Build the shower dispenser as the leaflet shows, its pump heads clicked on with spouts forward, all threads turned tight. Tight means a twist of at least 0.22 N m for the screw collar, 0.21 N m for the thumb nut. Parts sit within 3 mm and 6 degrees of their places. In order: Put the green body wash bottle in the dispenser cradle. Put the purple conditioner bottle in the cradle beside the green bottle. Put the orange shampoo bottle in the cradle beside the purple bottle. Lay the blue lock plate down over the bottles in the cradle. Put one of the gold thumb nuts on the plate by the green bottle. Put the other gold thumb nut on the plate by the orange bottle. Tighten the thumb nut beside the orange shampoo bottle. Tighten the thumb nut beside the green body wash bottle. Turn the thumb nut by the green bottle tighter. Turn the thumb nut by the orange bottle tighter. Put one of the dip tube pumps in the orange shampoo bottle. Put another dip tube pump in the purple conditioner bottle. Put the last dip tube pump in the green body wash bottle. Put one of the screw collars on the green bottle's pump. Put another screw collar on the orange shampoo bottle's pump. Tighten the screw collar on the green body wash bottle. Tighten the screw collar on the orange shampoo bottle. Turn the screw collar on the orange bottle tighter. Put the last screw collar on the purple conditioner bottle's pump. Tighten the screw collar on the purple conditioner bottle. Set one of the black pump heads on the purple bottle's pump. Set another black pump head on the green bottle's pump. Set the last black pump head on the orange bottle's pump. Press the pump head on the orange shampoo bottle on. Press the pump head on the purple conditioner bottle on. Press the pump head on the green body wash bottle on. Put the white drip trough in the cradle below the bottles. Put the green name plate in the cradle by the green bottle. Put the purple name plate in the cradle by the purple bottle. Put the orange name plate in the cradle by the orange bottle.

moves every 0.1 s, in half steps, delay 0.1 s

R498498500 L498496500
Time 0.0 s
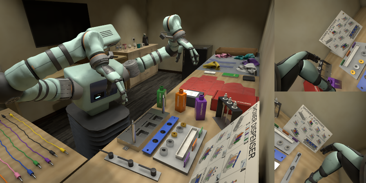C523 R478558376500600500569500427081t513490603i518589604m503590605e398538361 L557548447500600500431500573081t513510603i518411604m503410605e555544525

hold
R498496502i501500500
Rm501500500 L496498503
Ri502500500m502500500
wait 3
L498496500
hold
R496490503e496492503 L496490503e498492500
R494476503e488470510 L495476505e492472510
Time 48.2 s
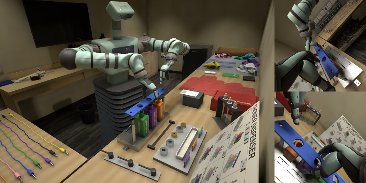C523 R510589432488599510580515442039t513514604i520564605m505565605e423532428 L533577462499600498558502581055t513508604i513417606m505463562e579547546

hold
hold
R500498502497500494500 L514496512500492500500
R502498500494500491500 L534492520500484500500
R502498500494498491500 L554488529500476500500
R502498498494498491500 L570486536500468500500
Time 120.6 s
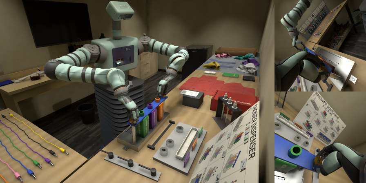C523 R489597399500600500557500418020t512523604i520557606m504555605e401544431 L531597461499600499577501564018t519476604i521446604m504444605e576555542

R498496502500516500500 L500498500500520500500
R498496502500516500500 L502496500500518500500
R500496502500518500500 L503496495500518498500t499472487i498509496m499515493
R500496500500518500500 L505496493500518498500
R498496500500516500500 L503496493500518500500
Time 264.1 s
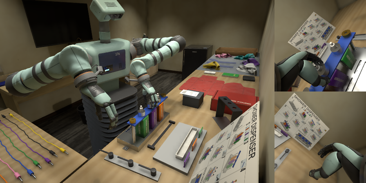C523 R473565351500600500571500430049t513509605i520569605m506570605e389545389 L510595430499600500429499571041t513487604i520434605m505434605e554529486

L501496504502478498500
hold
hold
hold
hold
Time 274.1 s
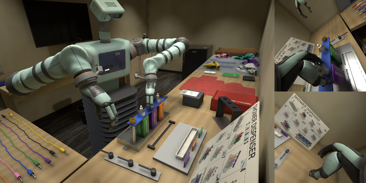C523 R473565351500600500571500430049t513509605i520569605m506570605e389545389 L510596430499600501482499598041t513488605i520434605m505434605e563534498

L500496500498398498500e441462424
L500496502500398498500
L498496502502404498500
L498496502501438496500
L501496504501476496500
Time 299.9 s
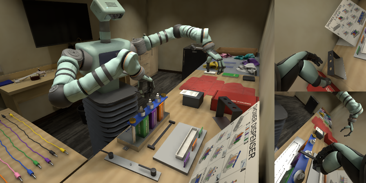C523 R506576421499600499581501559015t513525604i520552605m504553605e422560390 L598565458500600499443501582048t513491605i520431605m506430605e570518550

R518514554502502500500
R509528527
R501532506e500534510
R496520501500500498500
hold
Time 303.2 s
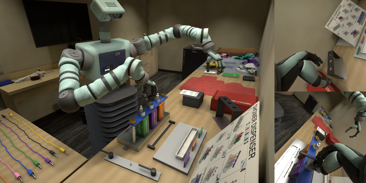C523 R510587430500600500582500558017t512524604i520552605m504553605e428568394 L598565458500600499443501582048t513491605i520431605m506430605e570518550

Rt500498500i500503500m500502500
Rt500495500i500507500m500506500
Rt500488500i500513500m500512500
Rt500488500i500513500m501513500
hold
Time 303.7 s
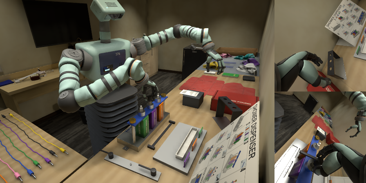C523 R510587430500600500582500558038t512514604i520564605m505564605e428568394 L598565458500600499443501582048t513491605i520431605m506430605e570518550

hold
hold
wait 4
R496494501
R496476501
R493456497
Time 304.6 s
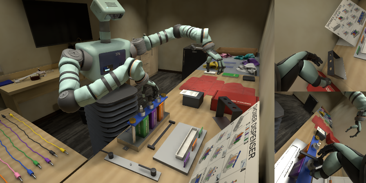C523 R510587430500600500582500558046t512510604i520568605m505569605e428568394 L598565458500600499443501582048t513491605i520431605m506430605e570518550

R478452480
R458460461500498500500
R439484444500496500500e441498487
R428508432500496500500
R426518428502494500500
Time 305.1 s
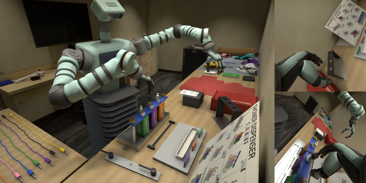C523 R500578420500600499581500559046t512510604i520568605m505569605e415563390 L598565458500600499443501582048t513491605i520431605m506430605e570518550

R428520428500494502500
R428522428500496502500
R428522430500496502500e430508509
R428522432500496500500e439508511
R431526434498496500500e447506512
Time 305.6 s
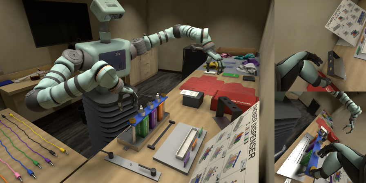C523 R482584402500600500578500562046t512510604i520568605m505569605e398564391 L598565458500600499443501582048t513491605i520431605m506430605e570518550

R440536440498496502500
R448544449500496502500
R458552459
R468556469498498500500
R478558480
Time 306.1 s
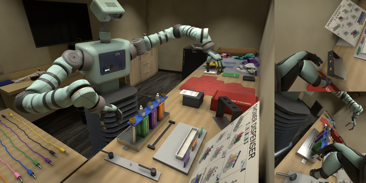C523 R467595386500600501576499565046t512510604i520568605m505569605e385567395 L598565458500600499443501582048t513491605i520431605m506430605e570518550

R484558489
R491556496
R496554499
R498546500
R498538500
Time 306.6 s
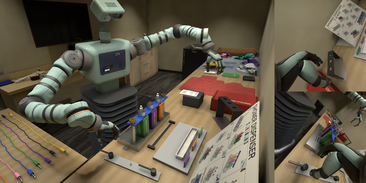C523 R463612383500600500575500566046t512510604i520568605m505569605e384576399 L598565458500600499443501582048t513491605i520431605m506430605e570518550

R498522502500498500500
R498504502
hold
hold
R498518502t500504500i500497500m500498500
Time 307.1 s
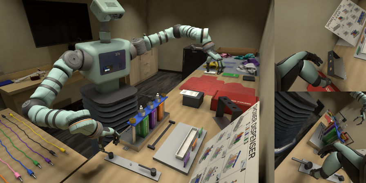C523 R463617383500600500575500566046t512510604i520568605m505569605e384578400 L598565458500600499443501582048t513491605i520431605m506430605e570518550

R498540502498498500500t500506500i500495500m500496500e513528514
R501546504
R498542502500498500500t500505500i500495500m500496500
R498530502t500504500i500496500m500496500
R500516502t500504500i500496500m500496500
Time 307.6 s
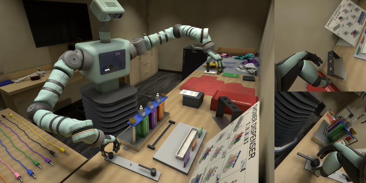C523 R463628383500600500574500567035t512516604i520562605m505564605e386584403 L598565458500600499443501582048t513491605i520431605m506430605e570518550

R498506502t500504500i500496500m500496500
Rt500504500i500496500m500496500
Rt500504500i500496500m500496500
Rt500504500i500496500m500496500
Rt500504500i500496500m500496500
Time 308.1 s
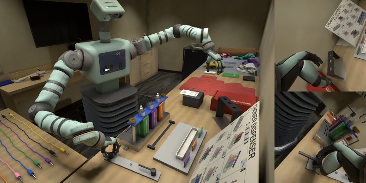C523 R463630383500600500574500567022t513522604i520556605m505557605e387585404 L598565458500600499443501582048t513491605i520431605m506430605e570517550

Rt500504500i500496500m500496500
Rt500499500i500496500m500496500
R500494500t500499500i500501501m500496501
R500476500t500505499i499499500m500499500
R498454500t501513497i499496499m500498499
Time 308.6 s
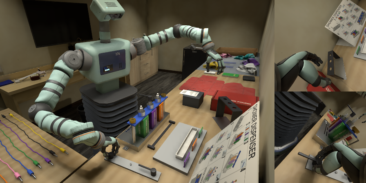C523 R463628383500600500574500567018t513522605i520553606m505553606e387584404 L598565458500600499443501582048t513491605i520431605m506430605e570518550

R498430502t501515496i499495498m500497498
R501412504t501512497m500496498
R510404510t501512497i499493498m500494498
R520404521500502500500t501513496i499492498m500493497
R535412534500504500500t502515495i499491497m500492496
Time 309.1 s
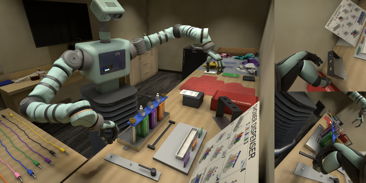C523 R465608385500600499574501567015t513526604i520553605m505554605e385575399 L598565458500600499443501582048t513491605i520431605m506430605e570517550

R549422544502506500500t502516495
R556430550502506500500m499492497e545482481
R561436554500506500500
R564442557500508500500
R564444557502508498500
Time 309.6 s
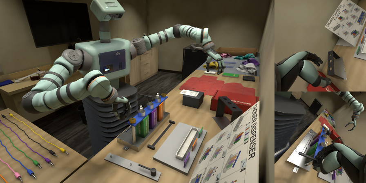C523 R480588397499600499578501563015t513526604i521552605m505554605e394566392 L598565458500600499443501582048t513491605i520431605m506430605e570517550

R564442557502506498500
R561446556500506498500
R554468551500506498500
R542494541502506500500e550508505
R522516522
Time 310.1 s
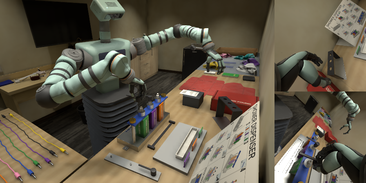C523 R497577412499600499582501558015t513526604i521552605m505553605e411559389 L598565458500600499443501582048t513491605i520431605m506430605e570517550

R505528507
R496520503500500498500
R496506501
hold
hold
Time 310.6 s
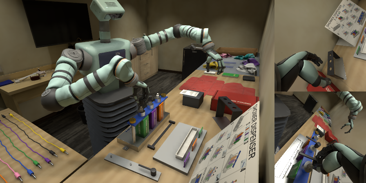C523 R499582414499600500582501557015t513526604i521552605m505553605e414564391 L598565458500600499443501582048t513491605i520431605m506430605e570517550

R496504499t502518494m500492497
R496512499i498491497
R496510499t502519493m500491496
R496508501
R498506500
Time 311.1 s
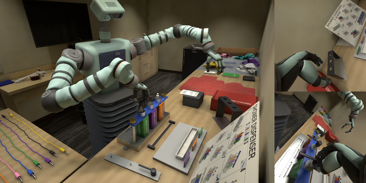C523 R499584413500600500582501557014t513526604i520552605m505553605e414565391 L598565458500600499443501582048t513491605i520431605m506430605e570517550

R500502500
hold
R498500502
R496500503
R496500501
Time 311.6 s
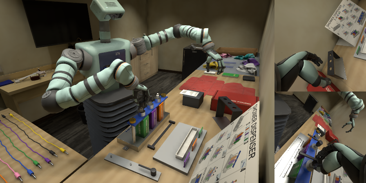C523 R499585414500600500582501557014t513526604i520552605m505553605e414566391 L598565458500600499443501582048t513491605i520431605m506430605e570517550

R496500499
hold
R498500500
R498502500
R498504500
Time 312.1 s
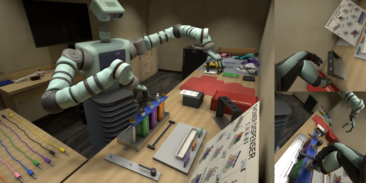C523 R499585414500600500582500557014t513526604i520552605m505553605e413566391 L598565458500600499443501582048t513491605i520431605m506430605e570517550

R498506500
R498508500
hold
R498506498
hold
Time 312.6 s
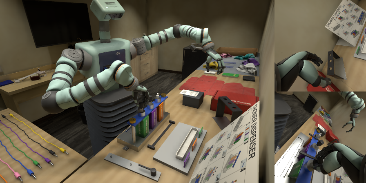C523 R499586414500600500582500557014t513527604i520552605m505553604e413567392 L598565458500600499443501582048t513491605i520431605m506430605e570517550

R498504500
hold
Rt502513496i499493498m500493497
Rt501505499i500498499m500498499
Rt500499500i500501500m500501500
Rt500499500i500502500m500501500
Rt500498500i500502500m500502500
Rt500498500i500502500m500502500
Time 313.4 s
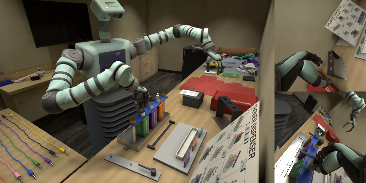C523 R499587413500600500582501557017t513525604i521554605m505555604e413567392 L598565458500600499443501582048t513491605i520431605m506430605e570517550

Rt500494500i500506500m500506500
Rt500488500i499512500m500511501
Rt500488500i499513500m500512501
Rt500491500m500508501
Ri500504500
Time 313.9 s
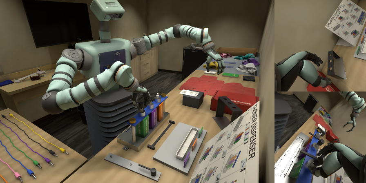C523 R499587414500600500582501557041t513513604i520566605m505566605e413567392 L598565458500600499443501582048t513491605i520431605m506430605e570517550

Rm500501500
hold
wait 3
R498494500
R498476500
R496456499
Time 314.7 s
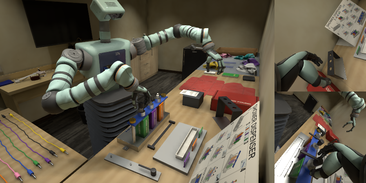C523 R499586413499600500582501557046t513510604i520569605m505568605e413567392 L598565458500600499443501582048t513491605i520431605m506430605e570517550

R491440485500508500500
R487434472500520500500
R480446459500528500500
R474464448500534498500e466480494
R473472444500536498500
